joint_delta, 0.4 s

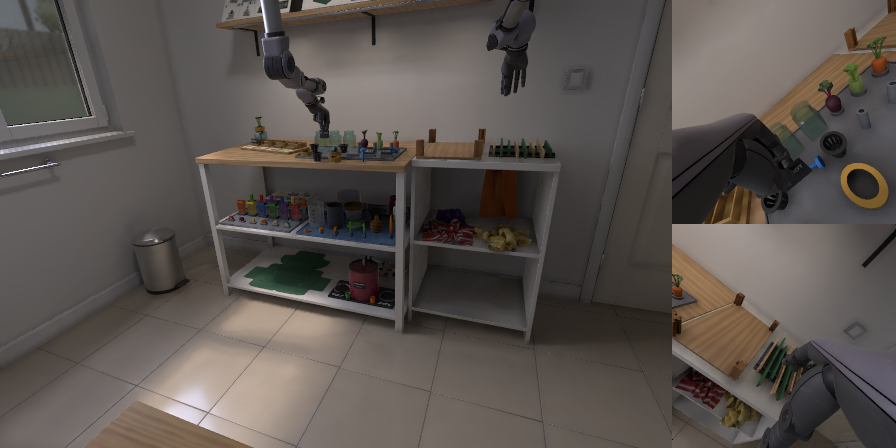R joints -42 67 107 27 -23 42, 354 -517 1130, 0 0 -100, 100 0 0, 96, tips 15 -12 123, 26 105 124, 5 106 125, -16 106 122, -40 102 103. L joints 1 1 79 8 -40 -11, 482 265 981, 5 -1 -100, -99 12 -5, 0, tips 15 -40 124, 21 -55 125, 5 -54 125, -12 -43 56, -28 -40 51. Torso joints 783. Base. Camera -1133 -495 1206, 85 38 -37, 39 -92 -6

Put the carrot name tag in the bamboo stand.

R498503499497502505500 L500499500500500500500t501487495i499507498m500506497r500500500l500500500 B537616500
